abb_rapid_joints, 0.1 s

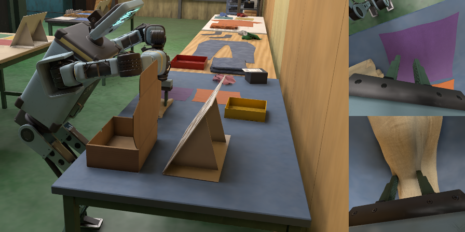R joints 139 16 -102 100 103 -81 -4, 472 -22 32, 0 -1 -100, -100 7 -1, 45. L joints 150 56 -98 127 110 -93 38, 400 234 107, 0 0 -100, 52 85 0, 31. Torso joints 308. Base. Camera 819 -1906 662, -14 93 -34, 99 16 3
T_ROB_R: MoveAbsJ [138.9,16.3,-101.6,100.4,103.2,-80.9,-4.3], vmax, fine, tool0;
T_ROB_R: g_MoveTo 45.0;
T_ROB_L: MoveAbsJ [149.7,56.2,-97.9,126.7,110.1,-92.6,38.4], vmax, fine, tool0;
T_ROB_L: g_MoveTo 30.6;
Set_torso [307.9];
Set_base [0.0,0.0,0.0];

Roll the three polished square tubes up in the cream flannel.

T_ROB_R: MoveAbsJ [139.1,16.4,-101.0,99.6,103.9,-81.7,-5.6], vmax, fine, tool0;
T_ROB_R: g_MoveTo 38.0;
T_ROB_L: MoveAbsJ [149.7,56.2,-97.9,126.8,110.2,-92.7,38.5], vmax, fine, tool0;
